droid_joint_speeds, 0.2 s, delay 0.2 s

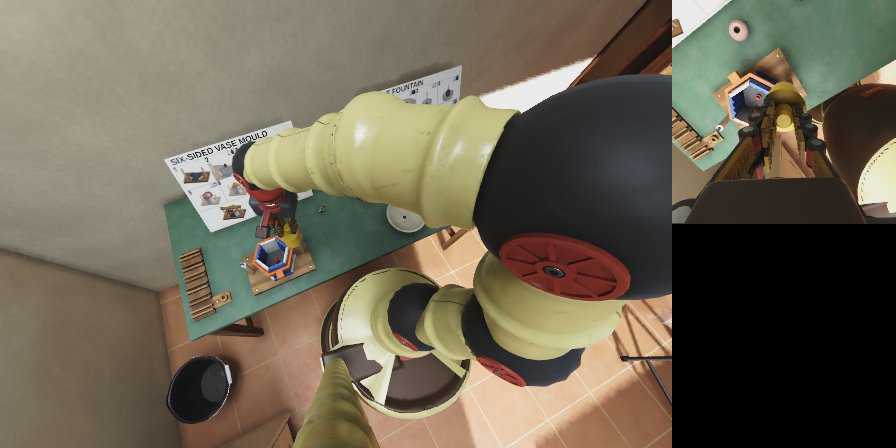R joints -38 -14 29 116 -1 49 60, 336 234 269, 1 -1 -100, -36 -93 1, 21. Torso joints 255. Camera 32 178 904, 40 -11 -91, -26 -97 0

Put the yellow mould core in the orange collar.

[-0.17, 0.31, 0.21, -0.11, 0.00, -0.41, 0.17, 0.93, 0.000]
